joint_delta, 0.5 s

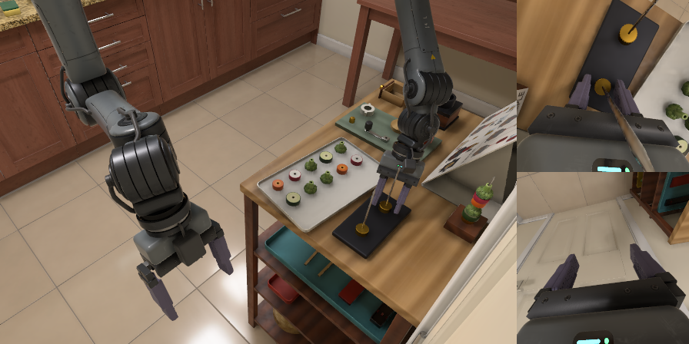R joints -4 -3 9 115 16 -91 -25, 456 -309 233, 34 0 -94, 0 100 0, 94. L joints 57 34 -107 62 -29 9 -134, 500 213 38, 12 -40 -91, -96 -29 1, 43. Torso joints 771. Base. Camera 725 -443 760, -51 49 -71, 69 72 0

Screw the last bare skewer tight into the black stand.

R500501499500500500501500 L366541668648564111935500 B500500500
